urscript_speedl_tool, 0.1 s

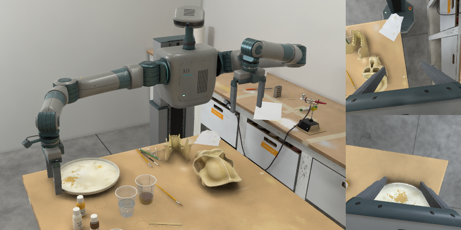R -437 888 1333, -1 100 0, -47 0 88, 117. L 326 679 1616, 0 100 0, 88 0 47, 128. Camera 912, 1 41 91, 100 -2 0

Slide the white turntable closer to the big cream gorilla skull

speedl(in_tool([-0.109, 0.002, 0.003, 0.00, 0.00, 0.00]), a=5) # right
rq_move(22) # right
speedl(in_tool([0.000, 0.000, 0.000, 0.00, 0.00, 0.00]), a=5) # left
rq_move(0) # left
